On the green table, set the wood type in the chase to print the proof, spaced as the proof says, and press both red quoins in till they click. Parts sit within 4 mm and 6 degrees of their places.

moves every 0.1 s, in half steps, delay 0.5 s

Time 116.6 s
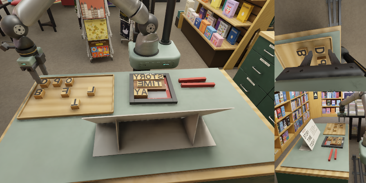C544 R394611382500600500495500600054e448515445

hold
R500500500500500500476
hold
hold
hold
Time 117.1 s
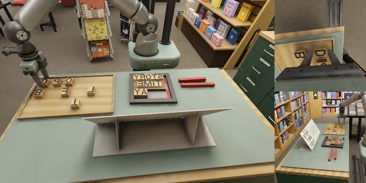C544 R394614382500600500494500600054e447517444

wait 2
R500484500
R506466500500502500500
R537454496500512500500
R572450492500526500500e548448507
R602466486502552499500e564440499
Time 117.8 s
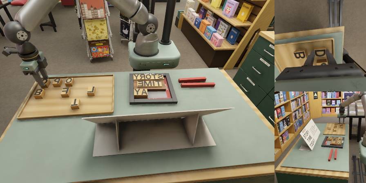C544 R394614382500600500494500600039e447517444

R619488486502578499500e574440486
R627498485500590500500
R628500487500596500500
R625500486499600498500
R627500483499600498500
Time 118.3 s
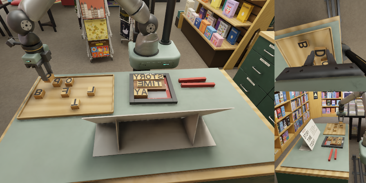C544 R408604380500600500517500599039e458505445

R627498485501598497500
R625500486502598499500
R625500486500600500500
R628500487500600500500
R625500486499600498500
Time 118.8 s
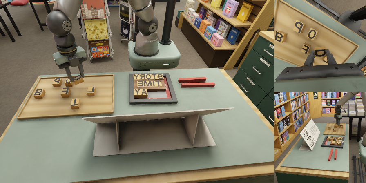C544 R444604376499600499589501546039e481492440

R625500484499600498500
R627500485499598498500
R625500486500598500500
R617500487500592500500e532500494
R607502489499582498500
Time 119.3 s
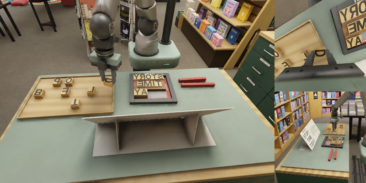C544 R479604372499600500589500455039e500487438

R578512491499560498500
R551520493499538498500
R522516496499520498500
R506508500500506500500
hold
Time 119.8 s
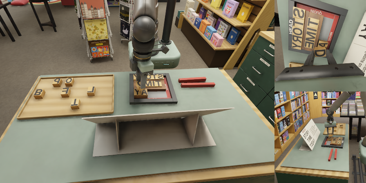C544 R513604369499600500521500402039e512486437

hold
hold
R500512500
R500526500
R500528500
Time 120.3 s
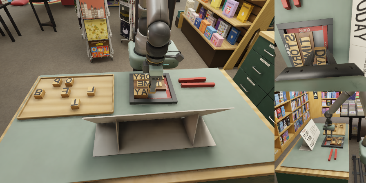C544 R520607368500600500503500400039e513487434

R500524500
R500518500
R498510501
R496504500
R493502498500500500510
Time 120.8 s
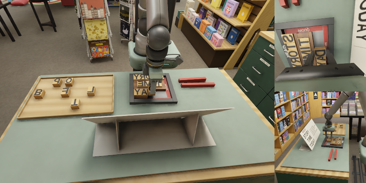C544 R520612368500600500504500400039e513488431

R496502500500500500506
R498500501
hold
hold
hold
